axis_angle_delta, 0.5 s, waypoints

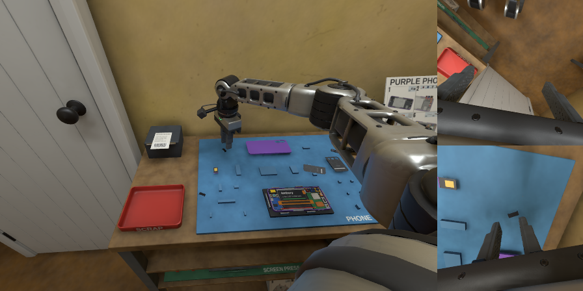R 531 -378 52, -1 0 -100, 99 -17 -1, 29. L 300 150 306, 0 0 -100, 0 100 0, 110. Base. Head -35 39. Camera 110 -49 478, 63 -44 -64, -57 -82 0

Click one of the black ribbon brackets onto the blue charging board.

right position: 0.7 -0.1 -0.6; rotation: -0.35 -0.48 0.80 0.9
left position: 0.0 0.0 0.0
head: 0.1 0.0
